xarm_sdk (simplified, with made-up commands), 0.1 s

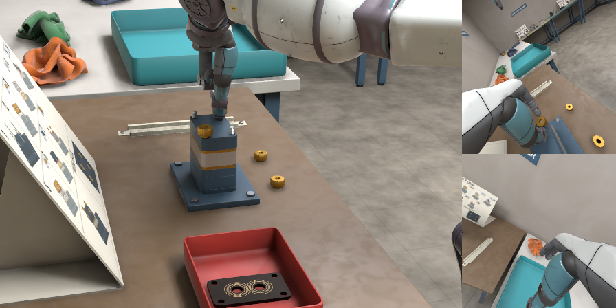R 545 -429 444, 0 0 -100, 100 0 0, 119, tips 21 -14 152, 30 130 154, 6 130 155. L 693 114 133, -1 2 -100, -1 100 2, 15, tips 21 -33 153, 23 -83 155, 9 -54 92. Camera 837 1342 585, -12 -91 -40, -99 13 1
right.set_servo_cartesian([545.0, -429.1, 444.5, 179.8, -0.1, 89.9])
right.set_gripper_position(850)
right.move_thumb(21.3, -13.5, 151.9)
right.move_index(30.0, 129.6, 153.6)
right.move_middle(5.7, 130.3, 154.5)
left.set_servo_cartesian([693.0, 113.7, 133.1, 179.0, -0.3, -179.2])
left.set_gripper_position(109)
left.move_thumb(21.2, -32.9, 153.1)
left.move_index(23.0, -83.1, 154.9)
left.move_middle(9.0, -54.0, 91.9)

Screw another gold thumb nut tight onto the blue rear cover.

right.set_servo_cartesian([545.0, -429.2, 444.5, 179.8, -0.1, 89.9])
left.set_servo_cartesian([693.2, 114.9, 134.1, 179.8, 0.3, -160.7])
left.move_thumb(21.1, -33.0, 153.1)
left.move_index(22.7, -82.4, 154.9)
left.move_middle(9.0, -53.9, 92.6)
